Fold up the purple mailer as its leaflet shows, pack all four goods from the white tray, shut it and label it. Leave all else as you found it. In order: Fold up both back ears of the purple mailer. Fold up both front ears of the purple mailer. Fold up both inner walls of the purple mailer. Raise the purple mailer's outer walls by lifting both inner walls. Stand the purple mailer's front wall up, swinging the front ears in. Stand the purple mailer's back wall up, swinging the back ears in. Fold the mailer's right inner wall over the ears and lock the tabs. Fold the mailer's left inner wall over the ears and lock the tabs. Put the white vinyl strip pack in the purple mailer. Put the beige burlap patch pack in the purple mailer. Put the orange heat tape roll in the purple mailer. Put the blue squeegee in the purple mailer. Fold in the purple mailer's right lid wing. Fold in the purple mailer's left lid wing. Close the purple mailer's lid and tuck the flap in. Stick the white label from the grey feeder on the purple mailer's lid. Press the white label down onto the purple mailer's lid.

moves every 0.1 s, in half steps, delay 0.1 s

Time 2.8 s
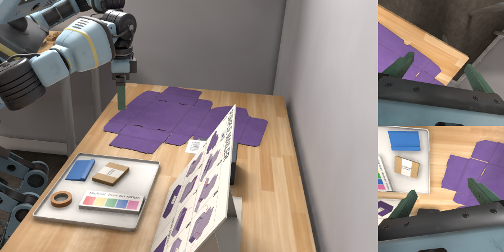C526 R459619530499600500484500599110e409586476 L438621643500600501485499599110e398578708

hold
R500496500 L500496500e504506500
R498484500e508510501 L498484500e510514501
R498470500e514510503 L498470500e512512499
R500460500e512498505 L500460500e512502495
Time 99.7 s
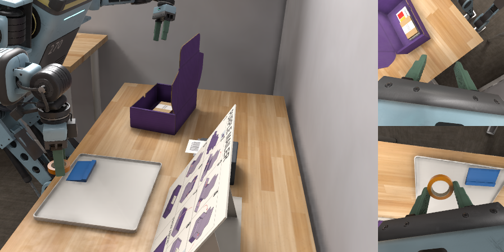C526 R431632468500600500476500597050e357575486 L479608665487591460452530583060e451579753

R536480566500468500500
R546494589500456500500
R555500607500448500500
R560504614500444500500e564500496 Le502500500
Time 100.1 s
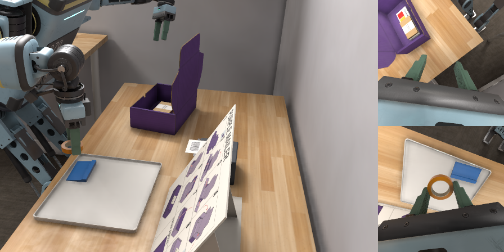C526 R439628484500600499451501587050e365576485 L479608665487591460452530583060e451579753

R562504616502444500500
R562502616500444500500
R558506619500446502500
R558504619500450500500
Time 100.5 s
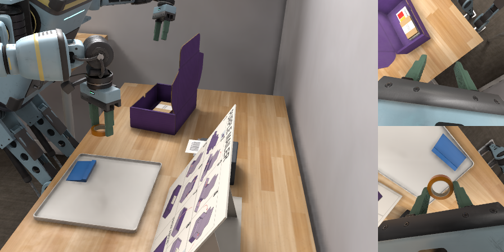C526 R452630509500600499419500559050e382576486 L479608665487591460452530583060e451579753

R556502619502458500500e598496522
R552502619502468500500
R550498619500478500500
R546498621500488500500
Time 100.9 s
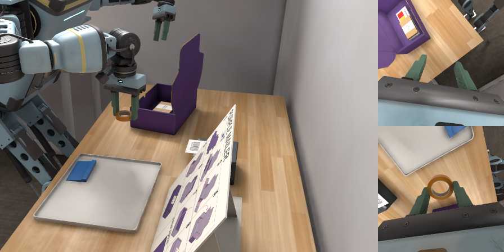C526 R464630535499600500406499534050e404576493 L479608665487591460452530583060e451579753

R544500623e598498554
R544500623502498498500e596494564
R542498624e593496572
R540498620e585500577
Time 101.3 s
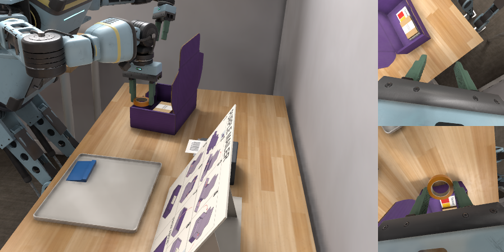C526 R474630561500600500405500530050e425576506 L479608665487591460452530583060e451579753

R539498612e577500581
R530510588e556504566
R520526559
R512552531
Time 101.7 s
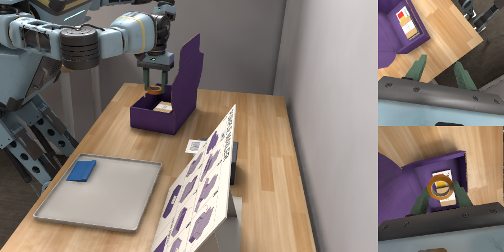C526 R481631583500600500405500530050e438577521 L479608665487591460452530583060e451579753

R507576514
R502592504500500500500
R500594500
R500576500e498532504
